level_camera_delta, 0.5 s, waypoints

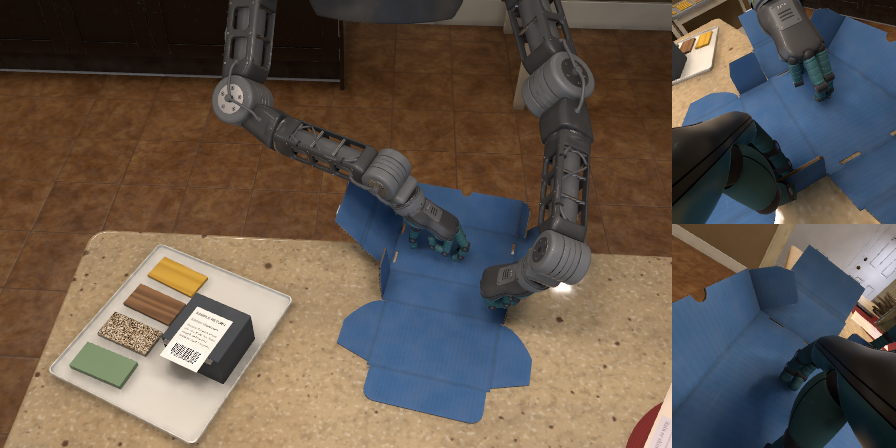R 181 1133 973, 1 100 0, 95 -1 -30, 73, tips 16 0 124, 24 90 125, 7 87 124, -10 41 64. L 299 1103 820, 28 95 13, 92 -23 -31, 0, tips 15 -40 124, 22 -53 125, 7 -53 126, -10 -41 62. Base. Camera 1150, -1 74 68, 100 2 0

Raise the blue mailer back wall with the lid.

R491503500500497500497t499504500i500500500m500503501r500500500 L498500503500494499500t503475488i498513494m497516491r500500497 B501500500
